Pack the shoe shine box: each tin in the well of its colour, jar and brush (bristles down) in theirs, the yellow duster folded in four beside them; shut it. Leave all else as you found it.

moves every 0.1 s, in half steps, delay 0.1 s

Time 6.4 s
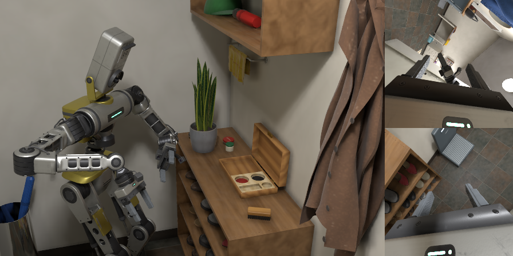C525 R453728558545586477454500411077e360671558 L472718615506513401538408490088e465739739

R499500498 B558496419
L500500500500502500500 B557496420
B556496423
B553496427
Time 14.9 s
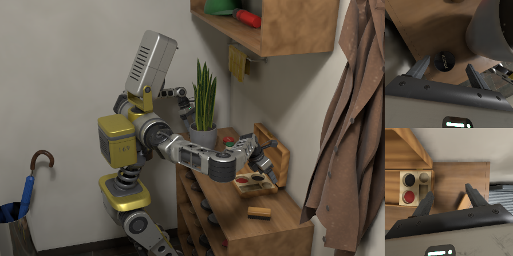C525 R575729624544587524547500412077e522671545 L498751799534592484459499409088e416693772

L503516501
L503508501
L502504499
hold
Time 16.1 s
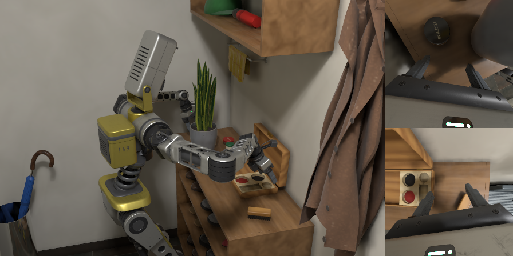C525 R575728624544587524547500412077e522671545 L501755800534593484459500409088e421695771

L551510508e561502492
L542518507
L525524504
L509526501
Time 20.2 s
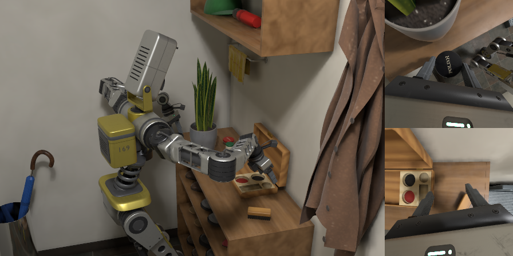C525 R575728624544587524547500412077e522671545 L477744755534593485459500409062e388677766

L533500398500482500500
L547500404500484500500
L561498412498484501500e599562523
L572496420497484499500e616566513
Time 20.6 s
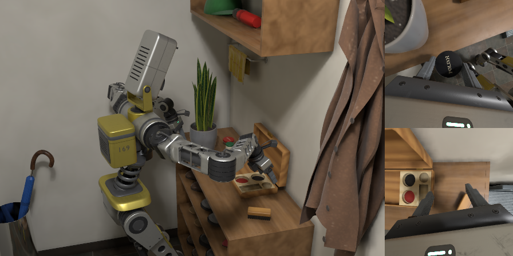C525 R575728624544587524547500412077e522671545 L485744734536593489470500405062e397685769

L580496431500486500500e628562503
L586500437500486500500
L592498441500488500500
L593498443499488498500
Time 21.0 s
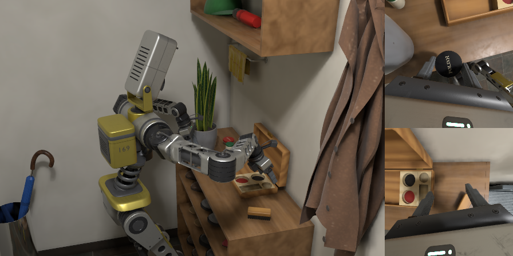C525 R575728624544587524547500412077e522671545 L500744721537593492480500402062e424698770

L593498445499488498500
L593498443500490500500
L595496442500490500500
L593498443499488498500
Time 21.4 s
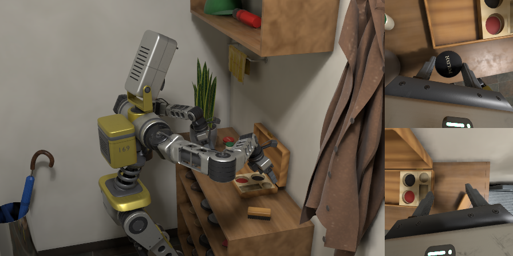C525 R575728624544587524547500412077e522671545 L520743708537593496488500401062e450705761

L593498445499488498500e588494436
L593498445499490498500
L593496445499490498500
L593498445500490500500
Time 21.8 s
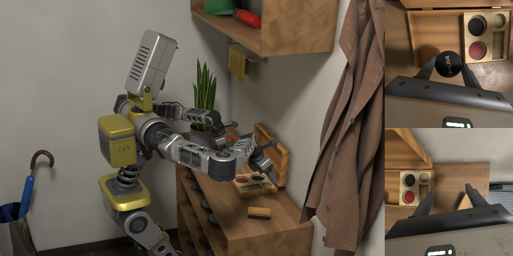C525 R575728624544587524547500412077e522671545 L543743695537593499498500400062e470705747

L593498445500488500500
L593498445499488498500
L588504447499490498500
L579514454499492498500
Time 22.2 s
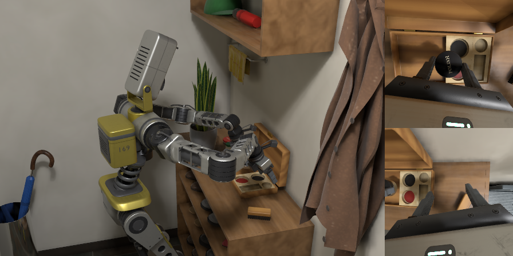C525 R575729624544587524547500412077e522671545 L563743683537593503507500400062e484701727

L559524467499494498500
L532530483
L513530495
L504524501499500498500
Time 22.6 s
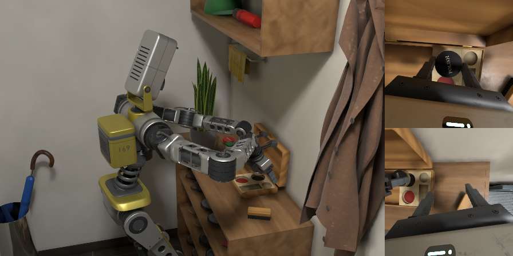C525 R575728624544587524547500412077e522671545 L573748677537593504511500401062e490698710

L500516500
L500510500
L501506502
hold
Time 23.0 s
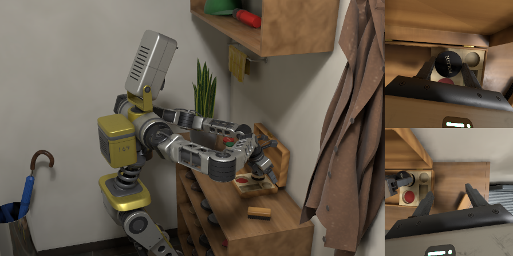C525 R575728624544587524547500412077e522671545 L574752677538593504511500401062e490700709

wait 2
L500500500
L500504500
L499508503
L499510503
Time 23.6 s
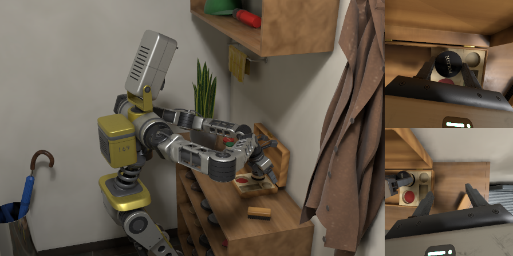C525 R575728624544587524547500412077e522671545 L574752677538593504511500401062e490701709

L499512503
L498512501
L500512500
L500510500
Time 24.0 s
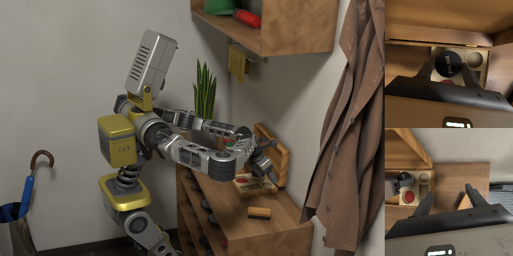C525 R575728624544587524547500412077e522671545 L573755677538593504511500401062e489702709

L499510498
L500510500
L500506500
hold
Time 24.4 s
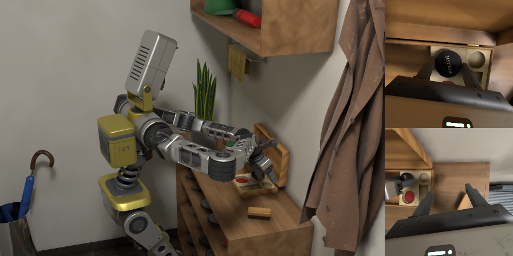C525 R575728624544587524547500412077e522671545 L573757677538593504511500401062e489703709

hold
L500500500500500500513
hold
hold
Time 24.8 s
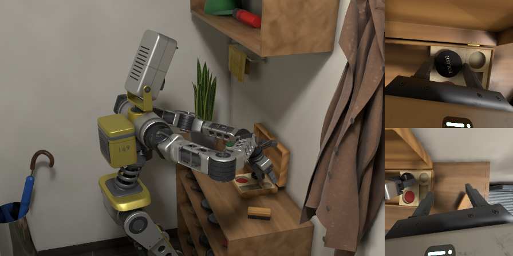C525 R575728624544587524547500412077e522671545 L573757677538593504511500401075e489703709

L500484500
L500460500
L486438509499502498500e502478542
L463428521501508496500
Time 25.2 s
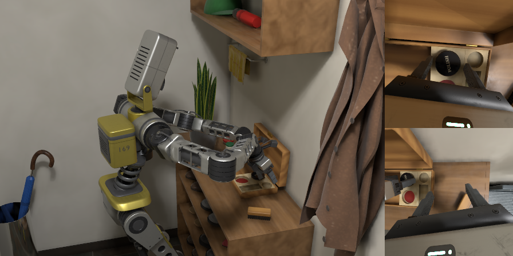C525 R575728624544587524547500412077e522671545 L573753677538593504510500401075e489701710

L438444536500516494500
L418476545499522490500
L405498551499526490500
L400506553499528490500
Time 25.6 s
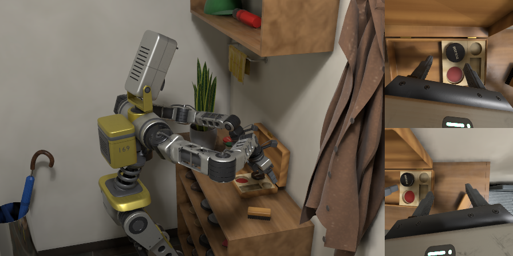C525 R575728624544587524547500412077e522671545 L562742684543590499500499400075e483702730

L402506552498526488500e406518602
L402506552498526488500
L401506551499526490500
L401506551499526490500
